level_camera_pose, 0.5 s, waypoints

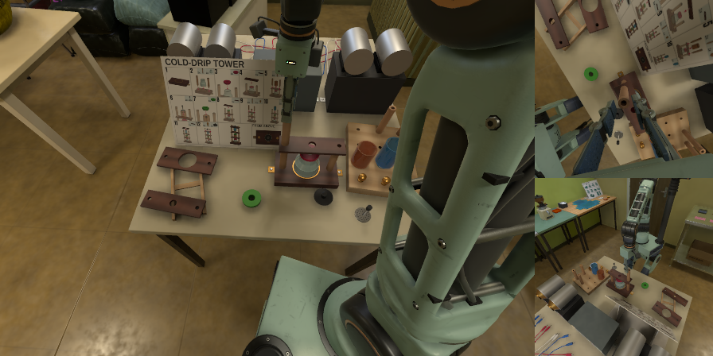R 52 413 444, -1 100 0, 22 0 97, 35. Base. Camera 696, 0 86 51, 100 0 0
R513603361499600500522500597035 B500500500

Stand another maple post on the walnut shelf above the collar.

R534599370499600500522500597035
